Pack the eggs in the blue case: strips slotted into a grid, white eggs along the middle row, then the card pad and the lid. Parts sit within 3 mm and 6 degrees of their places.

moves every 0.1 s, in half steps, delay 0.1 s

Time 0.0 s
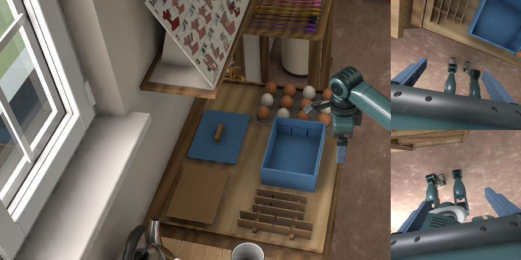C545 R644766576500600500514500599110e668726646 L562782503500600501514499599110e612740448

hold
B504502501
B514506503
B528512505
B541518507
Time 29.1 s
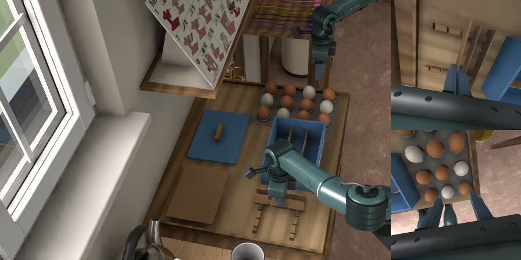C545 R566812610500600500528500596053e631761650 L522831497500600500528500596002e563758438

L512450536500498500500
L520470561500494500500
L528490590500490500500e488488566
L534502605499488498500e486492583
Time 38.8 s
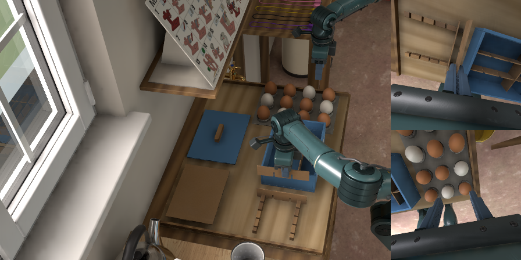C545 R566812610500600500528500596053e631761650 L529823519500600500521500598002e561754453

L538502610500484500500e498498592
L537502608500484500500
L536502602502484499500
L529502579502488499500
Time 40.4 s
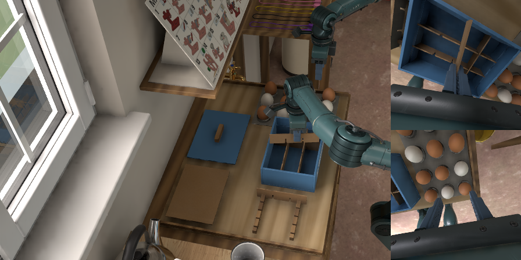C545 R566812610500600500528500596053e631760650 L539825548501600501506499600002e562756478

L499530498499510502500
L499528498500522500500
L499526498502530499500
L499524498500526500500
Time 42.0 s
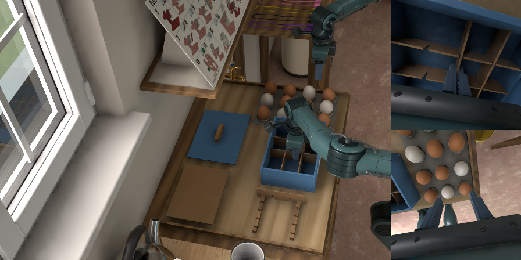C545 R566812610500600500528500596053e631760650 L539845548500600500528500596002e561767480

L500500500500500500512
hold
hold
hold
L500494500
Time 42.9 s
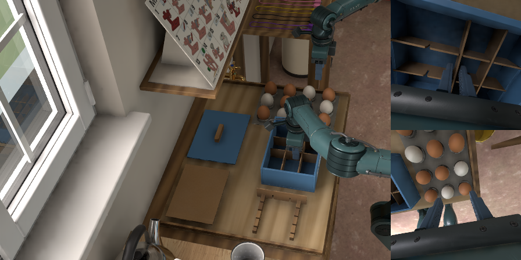C545 R566812610500600500528500596053e631760650 L539840548500600500528500596014e561764479

L491422476e501452475
L481438449e499456452
L471468421
L463494400
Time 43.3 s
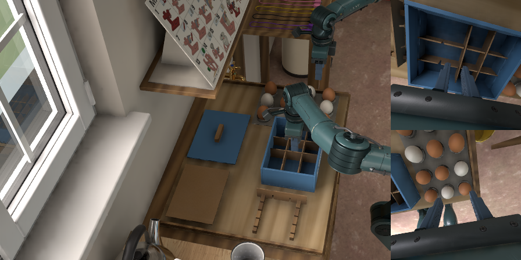C545 R566812611500600500528500596053e631760650 L536826541500600501528500596022e560755468

L462502397
L465512400498500501500
L468530409
L475540428
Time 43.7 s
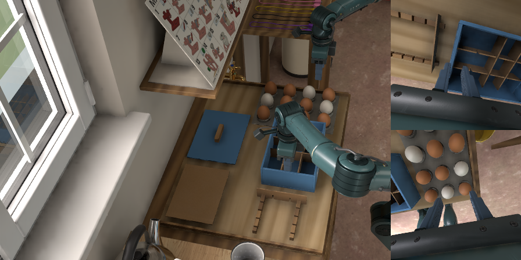C545 R566812610500600500528500596053e631760650 L530826522500600500528500596022e560756455

L482536453
L491524476
hold
hold
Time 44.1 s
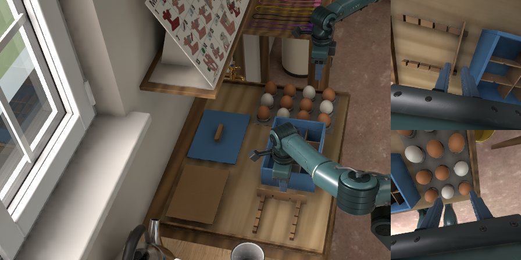C545 R566812611500600500528500596053e631760650 L526834510500600500528500596022e560760447

hold
hold
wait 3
L500508500
L500518500e499502504
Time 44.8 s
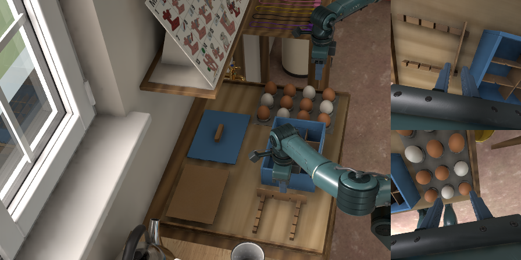C545 R566812610500600500528500596053e631760650 L526834510500600500528500596022e560760447

L500536500
L498546501
L500548500
L500544500
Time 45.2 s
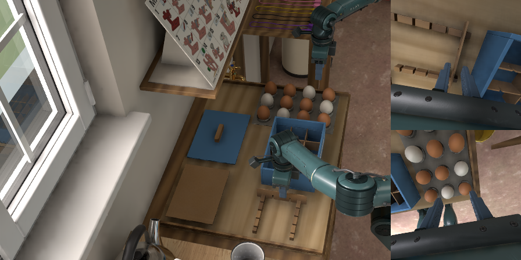C545 R566812610500600500528500596053e631761650 L526843510500600500528500596022e560764448

L500526500
hold
hold
L500500500500500500478
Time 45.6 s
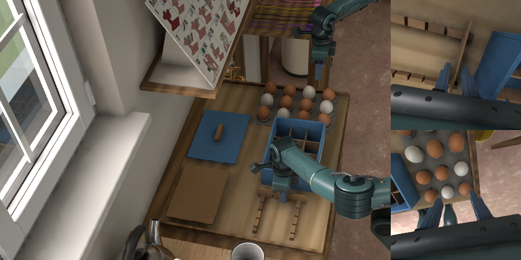C545 R566812610500600500528500596053e631761650 L526846510500600500528500596022e559765449

hold
hold
hold
hold
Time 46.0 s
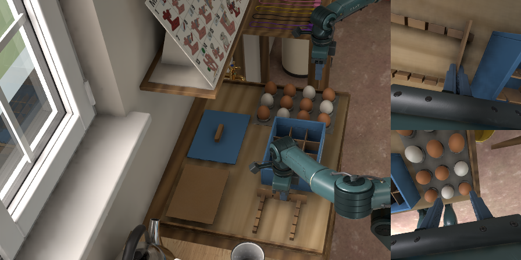C545 R566812610500600500528500596053e631761650 L526846510500600500528500596003e559766449

hold
L500496500
L500486500
L500472500
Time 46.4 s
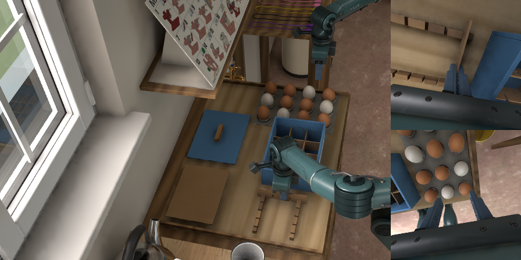C545 R566812610500600500528500596053e631761650 L526845510500600500528500596002e560765448

L500446500
L501428502
L506428513
L511440522500496500500
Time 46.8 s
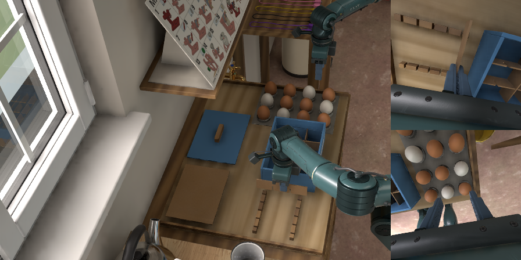C545 R566812610500600500528500596053e631761650 L526832511500600500528500596002e561759447

L513448530
L512452536500494500500e503468526
L520472555499486498500
L527490573500480500500
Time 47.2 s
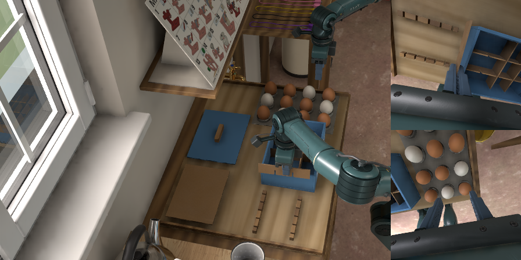C545 R566812610500600500528500596053e631760650 L529823519500600500522500598002e561753453

L531502578500478500500
L529502571502480499500
L521502552502484499500
L513502532500490500500
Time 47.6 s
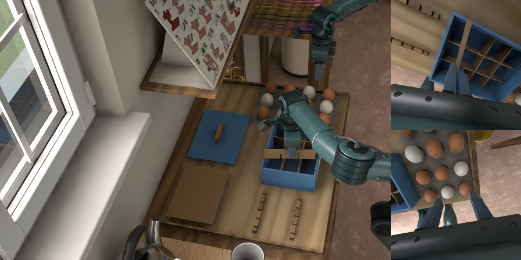C545 R566812611500600500528500596053e631761650 L535823534500600500508500600002e561753465

L504502515
L502500506
L500500500
hold
hold
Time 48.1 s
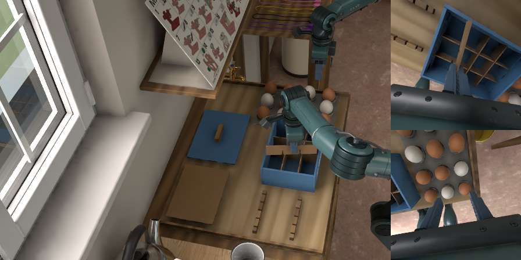C545 R566812610500600500528500596053e631761650 L536823536500600500506500600002e561754467

hold
hold
L499502498
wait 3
L500510500
L500522500
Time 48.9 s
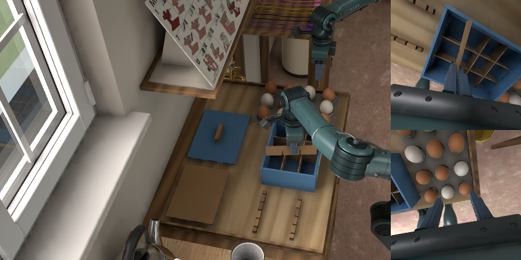C545 R566812611500600500528500596053e631761650 L536823536500600500506500600002e561754467

L500530500500504500500
L500528500502512499500
L500528500502522499500
L499526498500530500500
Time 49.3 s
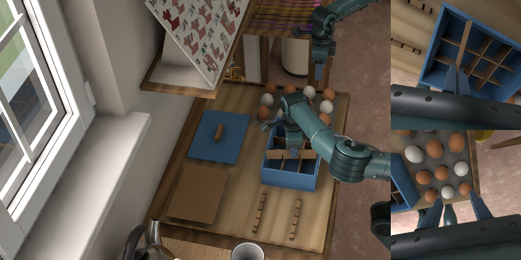C545 R566812611500600500528500596053e631761650 L536829536501600501512499599002e560758467

L499522498500526500500
L499520498500518500500
L499518498
L500518500
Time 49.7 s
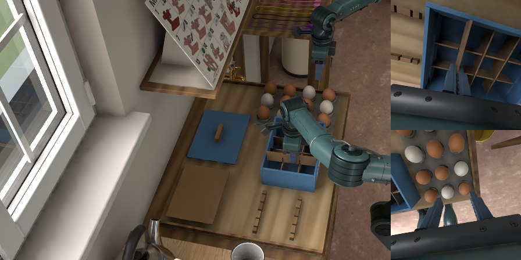C545 R566812610500600500528500596053e631761650 L535834535501600500528500596002e559761467

L501524502
L500530500
L500532500
L500532500e500510506
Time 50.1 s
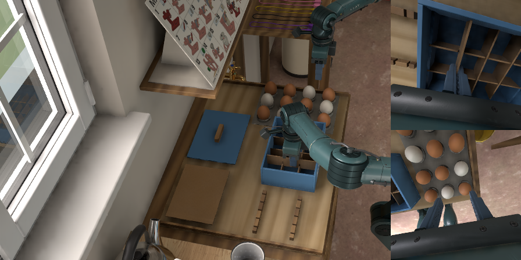C545 R566812611500600500528500596053e631761650 L535839535501600500528500596002e559764468

L501528502
L500520500
L500510500
hold
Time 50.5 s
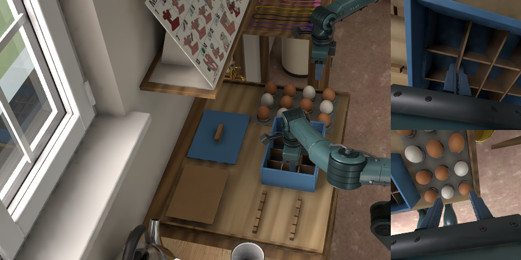C545 R566812610500600500528500596053e631761650 L535845536500600500528500596002e559765469

hold
L500502500500500500512
hold
hold
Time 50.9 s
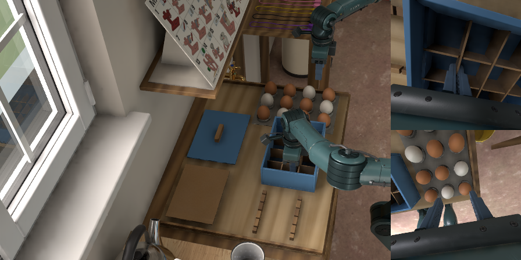C545 R566812610500600500528500596053e631761650 L535845536500600500528500596012e559765469

hold
L500498500
L500490500
L500476500
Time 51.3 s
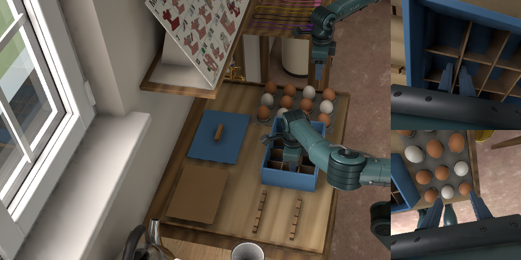C545 R566812610500600500528500596053e631761650 L535844536500600500528500596014e559765469

L500454500
R498500501 L497436497500500500540
R486504502 L491426484500502500540
R470510503 L484424467500502500540
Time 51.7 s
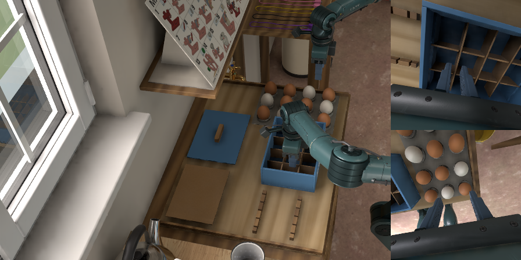C545 R565812611500600500528500596053e630760650 L535832534500600500528499596027e559759466

R443520504 L473446441500500500540
R421528508502502499500 L463470423500498500540
R407534508 L459486414499500498540
R403534509e421490465 L456486413498500501532e508490441
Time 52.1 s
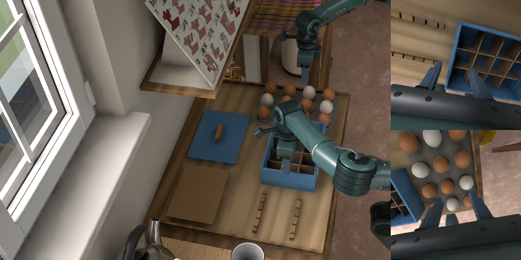C545 R550817612501600500529500596053e617758645 L528824520500600501528499596063e560755453

R401534510e421494458 L459486414e511490443
R401534512e422502454 L461486415e511494445
R405536509 L462490417e510504449
R415538508 L463494423e511502457
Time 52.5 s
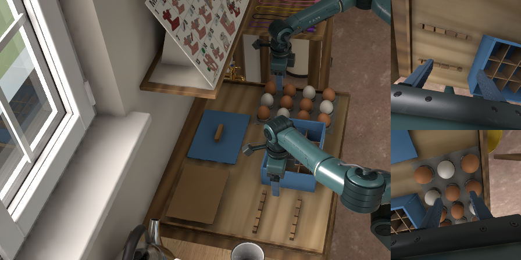C545 R530825613501600500529500596053e601759636 L520821502500600500528500596086e563754442

R447536505 L473498443
R478532504 L482498466
R497518503 L494500485
R500508500
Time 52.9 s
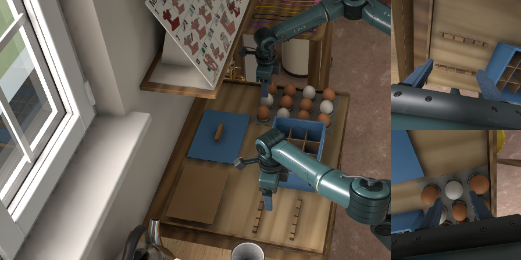C545 R523831614501600499529500596053e595762632 L516820493500600500528500596086e564754437

L500500500
hold
hold
hold
hold
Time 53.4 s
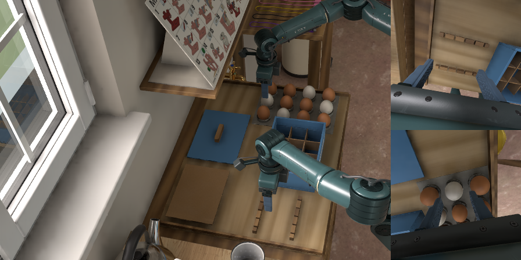C545 R523831614500600500529500596053e595762632 L516820493500600500528500596086e564754437

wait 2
R499504496
R498510492
R498524492502500499500
R499534498
R500534500
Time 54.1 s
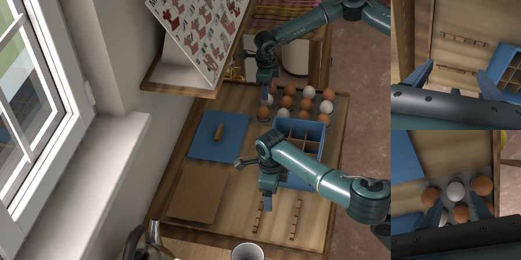C545 R522835613500600500529500596053e593764631 L516820493500600500528500596086e564754437

R500526500 L501500502
R502516499
hold
hold
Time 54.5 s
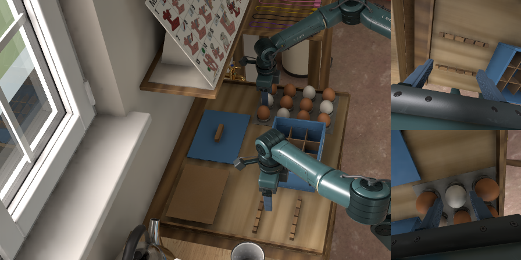C545 R523839613500600500529500596053e593766631 L516820493500600500528500596086e564754437

R500500500500500500484
hold
hold
hold
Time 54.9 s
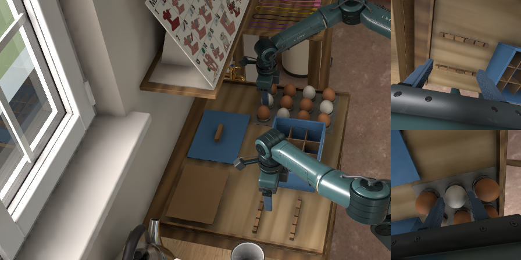C545 R523840613500600500529500596040e593766631 L516820493500600500528500596086e564754437

R500496500
R500484500
R498468501
R498440501
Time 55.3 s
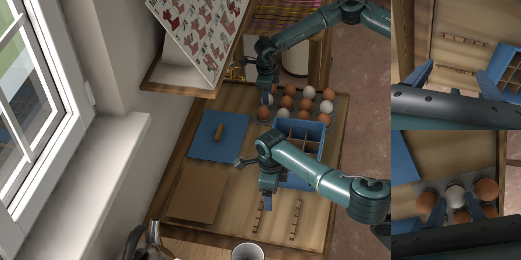C545 R523838613500600500529500596040e593765631 L516820493500600500528500596086e564754437

R499418498
R501412483
R505422461500502500500
R508454427e494468485
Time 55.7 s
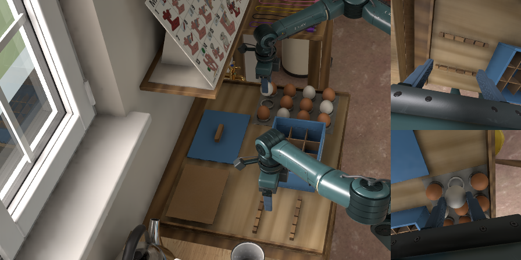C545 R523821611500600500529500596040e595758631 L516820493500600500528500596086e564754437

R512484399500500500500e485474477
R515502385
R514504383
R514504383498500501500
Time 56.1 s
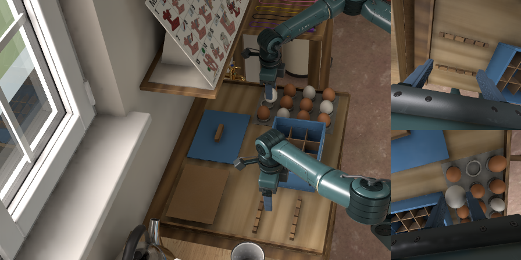C545 R526818589500600501529499596040e590754625 L516820493500600500528500596086e564754437

R515502385
R514502383498498501500e466488447
R514502383
R514502383
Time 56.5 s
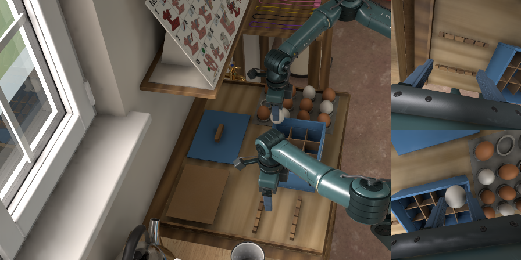C545 R529818565500600500528500596040e583752614 L516821493500600500528500596086e564755437

R515502385
R514502390
R513500392e472494425
R510500418
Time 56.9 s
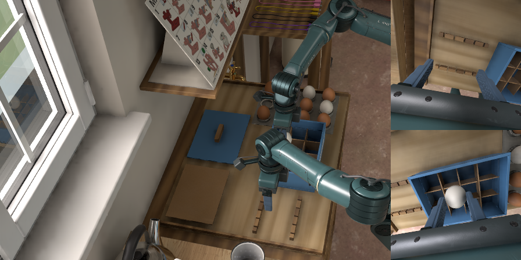C545 R532819541500600500528500596040e576751598 L516820493500600500528500596086e564754437

R506500448
R503500474
hold
R500500500
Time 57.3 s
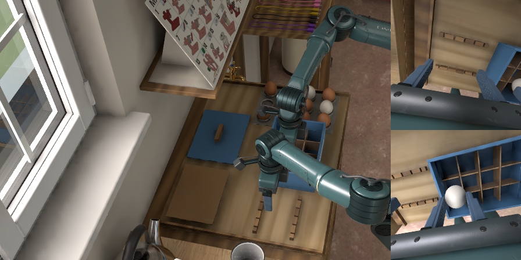C545 R533819531500600500528500596040e574751593 L516820493500600500528500596086e564754437

hold
hold
hold
R500516500
R501538498
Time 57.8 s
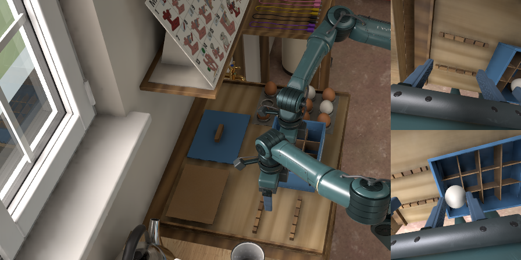C545 R533820531500600500528500596040e574752593 L516820493500600500528500596086e564754437

R503564497
R501576496498500501500
R501566496
R499546496
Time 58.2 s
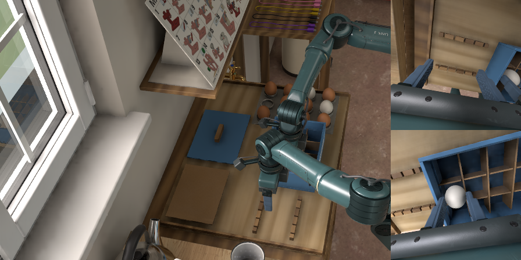C545 R534834530500600499529501596040e572759592 L516820493500600500528500596086e564754437

R499522496500500500500
hold
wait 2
R502500499500500500503
hold
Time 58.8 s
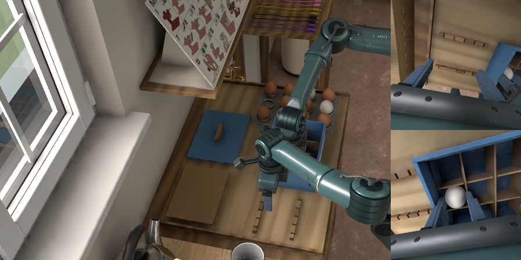C545 R533837530500600499529501596040e572761592 L516820493500600500528500596086e564754437

R500494500
R501482502
R499460504
R502434506e508462506
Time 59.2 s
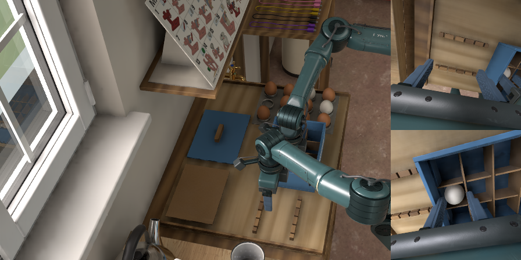C545 R534833530500600499529501596043e572759592 L516820493500600500528500596086e564754437

R501438531e516458527
R501468575e524476560
R502494608502502499510
R503500618
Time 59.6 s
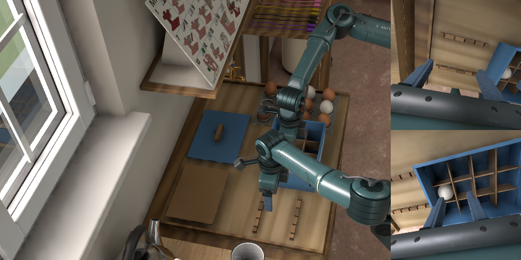C545 R534825544500600500529500596051e577753603 L516820493500600500528500596086e564754437

R502500616
R502500616
R502502616
R502500616
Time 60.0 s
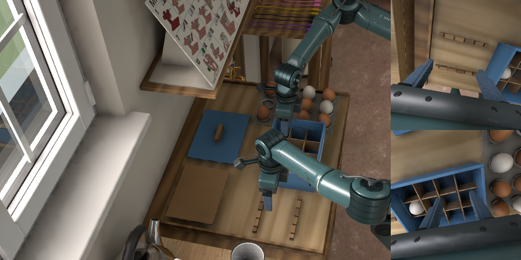C545 R534825568500600500529500596053e587755621 L516820493500600500528500596086e564754437

R501506612e548506557
R501514606e543508548
R501526583e531514535
R502534551
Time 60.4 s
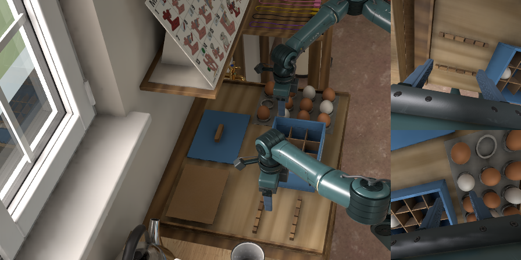C545 R534827590500600500529501596053e596757631 L516820493500600500528500596086e564754437

R500530523
R500514506
hold
hold
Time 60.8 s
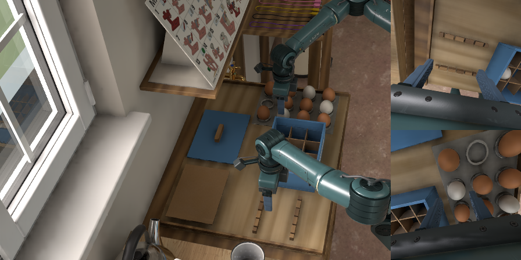C545 R534831593500600500529500596053e596759633 L516820493500600500528500596086e564754437

hold
R501516502
R503534503
R503542503
R500534500
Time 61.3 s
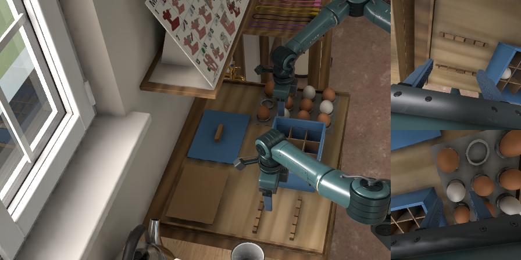C545 R535836593500600500529500596053e596761633 L516820493500600500528500596086e564754437

R500520500
R500508500
hold
R500500500500500500485
